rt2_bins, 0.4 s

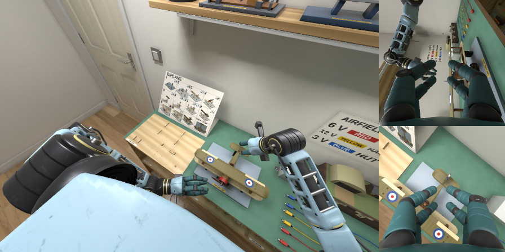R 494 -23 207, 32 26 -91, 62 -78 0, 16, tips 19 -16 131, 19 16 132, -19 16 131, -19 -16 131. L 262 66 156, 55 -83 2, -1 -4 -100, 22, tips 19 19 131, 19 -19 131, -19 -19 131, -19 19 131. Base. Head 33 52. Camera 116 42 728, 52 34 -79, 54 -84 0

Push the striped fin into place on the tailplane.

0 161 141 113 116 145 81 218 128 128 128 128 128 128 128 128 128 128 128 128 128 128 128 128 128 128 205 128 128 128 128 128 128 128 128 128 128 128 128 128 128 128 128 128
